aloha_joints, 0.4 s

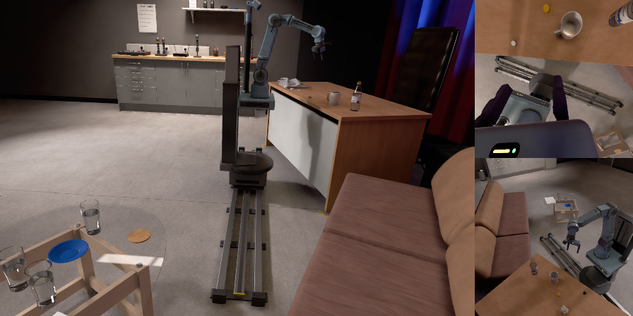R joints 3 7 -8 103 0 66 110, 515 -33 1133, 31 19 -93, 54 -84 0, 72. Torso joints 472. Base. Camera 33 -2514 1290, -5 92 -38, 100 7 3
[0.047, 0.114, -0.144, 1.792, 0.006, 1.155, 1.926, 1.00, 0.472, 0.000, 0.000, 0.000]

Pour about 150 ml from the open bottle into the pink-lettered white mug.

[0.285, 0.253, -0.134, 1.874, 0.589, 0.923, 1.391, 1.00, 0.472, 0.000, 0.000, 0.000]
